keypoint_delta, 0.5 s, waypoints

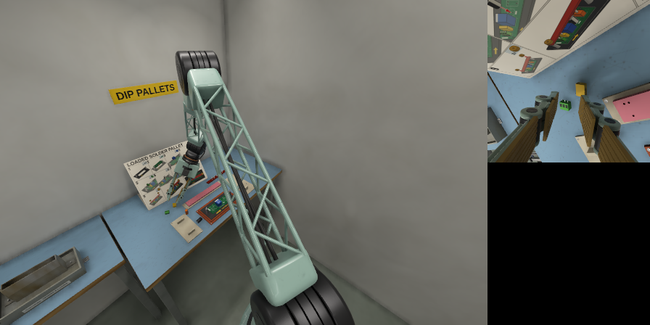R -408 735 718, -44 82 -37, 87 49 7, 37. Base. Camera 803, 0 56 83, 100 0 0

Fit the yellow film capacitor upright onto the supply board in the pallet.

R539536502445452543418435456 B500500500
